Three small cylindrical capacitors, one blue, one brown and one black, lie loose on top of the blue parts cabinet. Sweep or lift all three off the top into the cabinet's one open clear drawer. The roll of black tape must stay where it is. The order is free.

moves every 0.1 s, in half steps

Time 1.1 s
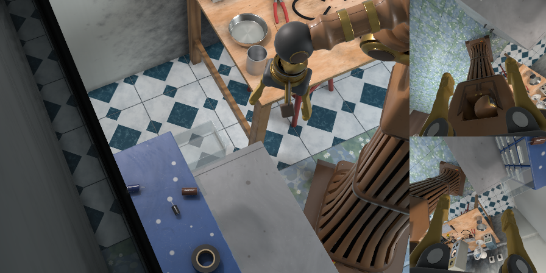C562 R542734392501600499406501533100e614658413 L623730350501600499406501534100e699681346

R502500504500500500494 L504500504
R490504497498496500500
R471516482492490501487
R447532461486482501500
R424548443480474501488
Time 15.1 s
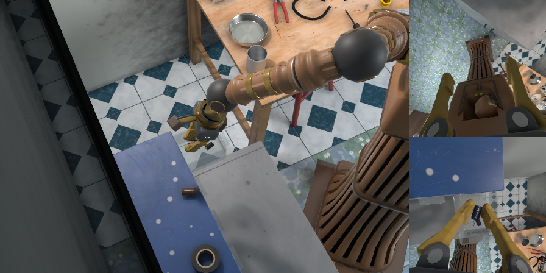C562 R492781394466594496490500600014e572681395 L623730350501600500406501534100e699681346

R505578512
R503558510500502500510
R503534508500502500508
hold
R502506504
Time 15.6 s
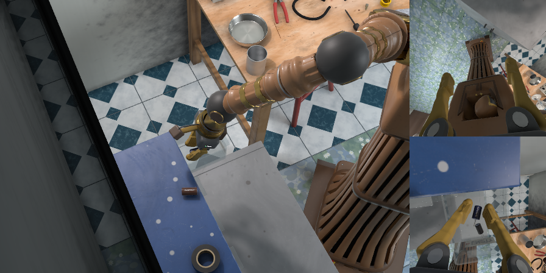C562 R493791395466594497491500600022e565684396 L623730350501600500406501534100e699681346

hold
hold
hold
hold
R500478506
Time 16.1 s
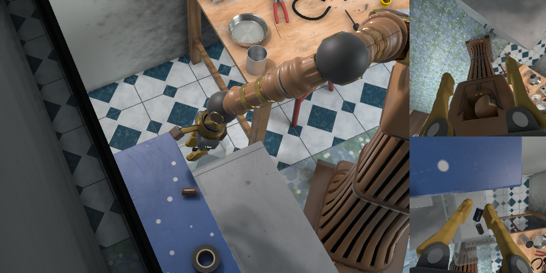C562 R493791395466594497491500600022e565685396 L623730350501600500406501534100e699681346

R500456506e532516462
R500426506e546506461
R502404504e554502461
R501392492498500498500e557504458
R500392474500500496506
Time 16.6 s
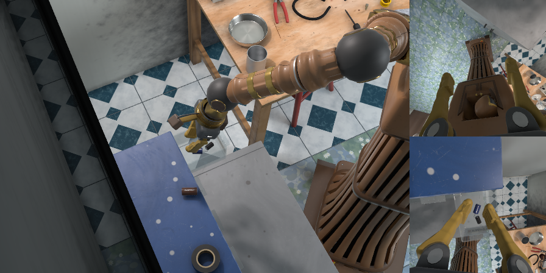C562 R493776394467594497491500600023e573680394 L623730350501600500406501534100e699681346

R498418442500498494500
R498450412501498492505
R497480390501498490500
R499494382501500490503
R499500390499500492500e486584445
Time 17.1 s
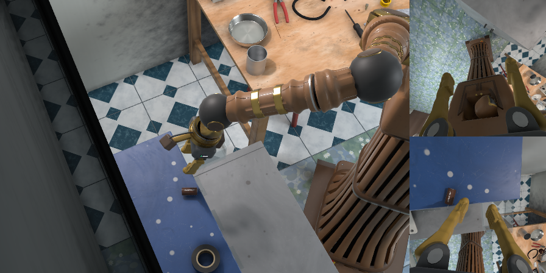C562 R492768375472596497490500600036e579685387 L623730350501600500406501534100e699681346

R500500404500500494500
R501500428498500494500
R501500448
R502500472
R501500488
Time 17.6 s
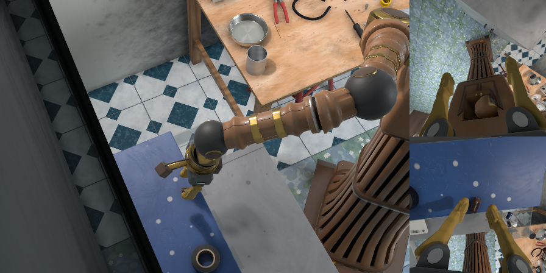C562 R491769362475597497491500600036e578692382 L623730350501600500406501534100e699681346

hold
hold
hold
hold
R498518504500500500500
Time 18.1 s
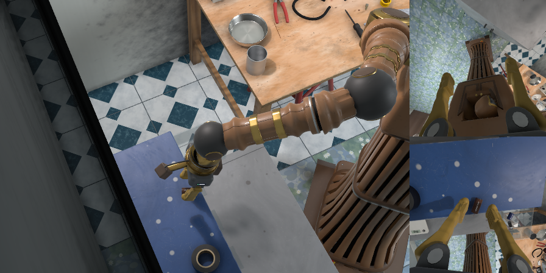C562 R491769361475597497491501600036e578692382 L623730350501600500406501534100e699681346

R496538504502500500500
R496550504
R496548504500500498486
R498534504
hold
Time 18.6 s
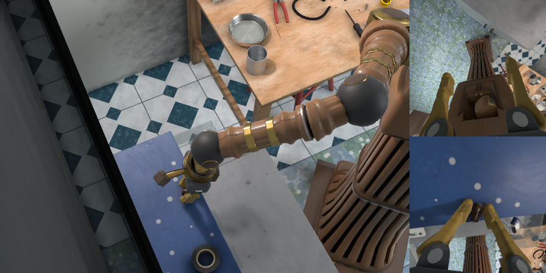C562 R490777361476597498491500600022e575696381 L623730350501600500406501534100e699681346

R502506506
hold
hold
R502500504500500502490
hold
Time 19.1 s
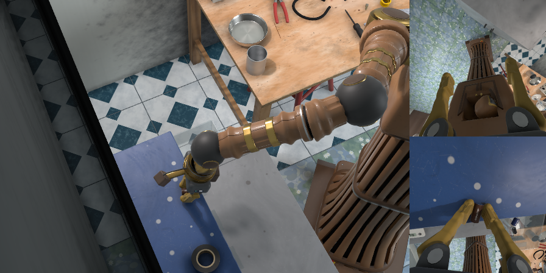C562 R490778361476597498491500600017e575696381 L623730350501600500406501534100e699681346

hold
hold
R502500504500500500494
hold
hold
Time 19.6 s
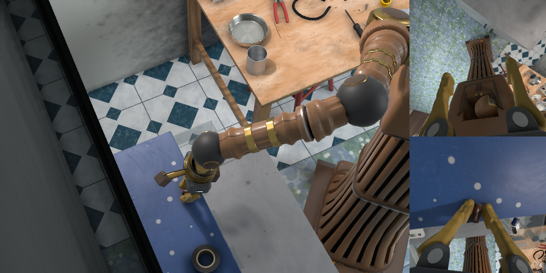C562 R490778361476597498491500600016e575696381 L623730350501600500406501534100e699681346

R501476508
R499454516
R491446551e488498507
R486454589e481490517
R486472623e475484524
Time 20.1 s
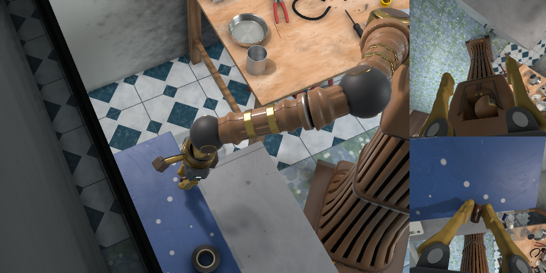C562 R489771369476597498490500600016e575692383 L623730350501600500406501534100e699681346

R493488639
R515498641500500502500
R538510632
R547538605e497488512
R541568574e484516497
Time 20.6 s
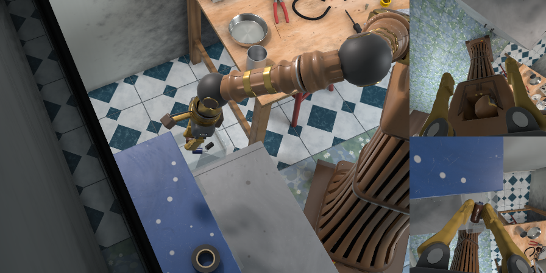C562 R493773393475597497490500600016e574681393 L624730350501600500406501534100e699681346

R525590543e471540484
R511594521e463554478
R505580512e466556474
R504560508498500502510e474552474
R502536506498500502508e484544475
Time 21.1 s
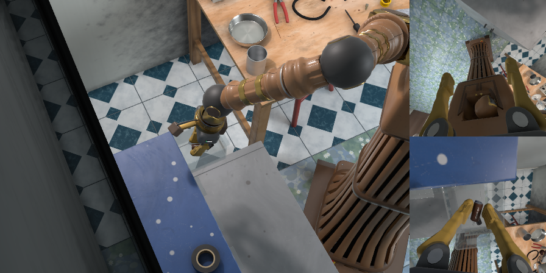C562 R495789396475597498490500600025e567685394 L623730350501600500406501534100e699681346

hold
hold
hold
hold
hold
R502478506
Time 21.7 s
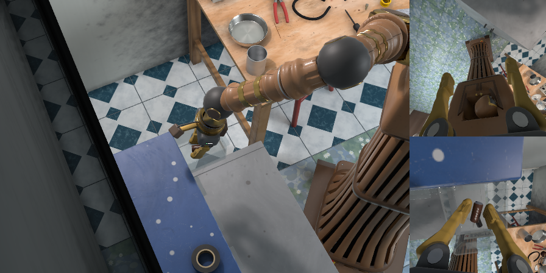C562 R495791396475597497490500600024e566686394 L623730350501600500406501534100e699681346

R500456506
R500426504
R502404504500498500505
R504386506500496498500
R511378509502492498534e551484483
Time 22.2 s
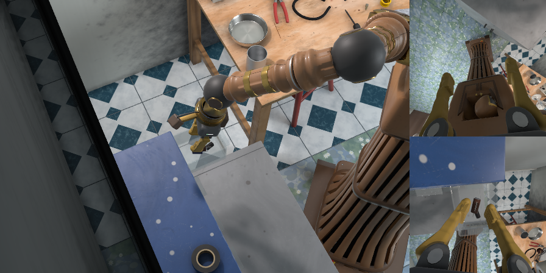C562 R496777396475597497489500599029e572680395 L623730350501600500406501534100e699681346

R529382518504486496500e554476491
R548392527504478494540e556472496
R562410534503474492530
R564428536503474490522
R554448531503478492500
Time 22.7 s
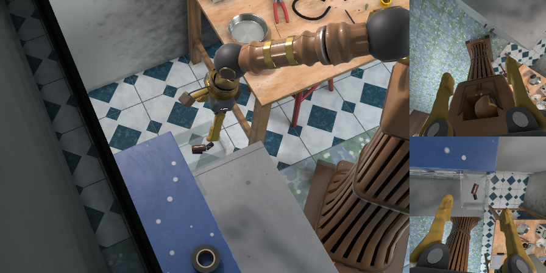C562 R504758400479598496476499597098e585670399 L623730350501600500406501534100e699681346

R540464526504484494500
R525480516504490496500
R513490509502494498500
hold
R502498506
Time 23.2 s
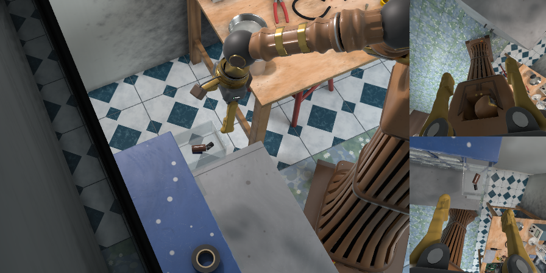C562 R509753403482598496469498595100e589667402 L623730350501600500406501534100e699681346

hold
hold
hold
hold
hold
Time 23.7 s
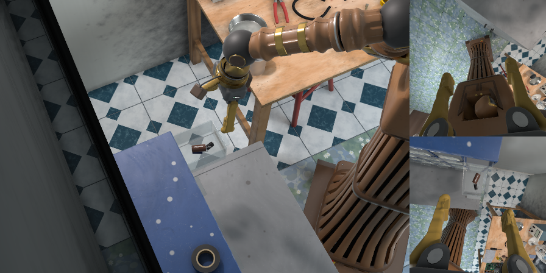C562 R509753403482598496469498595100e589667402 L623730350501600500406501534100e699681346

hold
hold
hold
hold
hold
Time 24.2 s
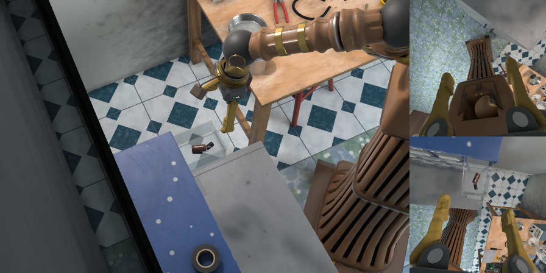C562 R509753403482598496469498595100e589667402 L623730350501600500406501534100e699681346

done
